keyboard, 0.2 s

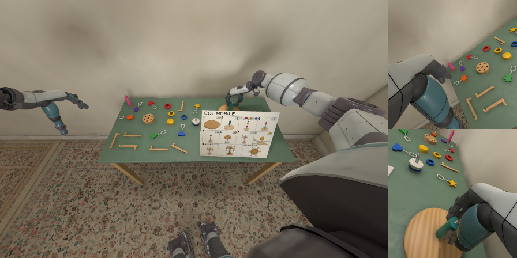R 290 676 721, 1 100 -1, -92 1 40, 20, tips 21 41 152, 34 82 155, 9 79 154. L -512 416 363, 0 100 1, -5 1 -100, 119, tips 22 14 152, 30 -130 154, 6 -130 154. Base. Head -20 54. Camera 776, 0 81 59, 100 0 0

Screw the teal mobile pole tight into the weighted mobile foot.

R> s1 e14 x15 thumb 0 1 0 index 0 -1 0 middle 0 -1 0
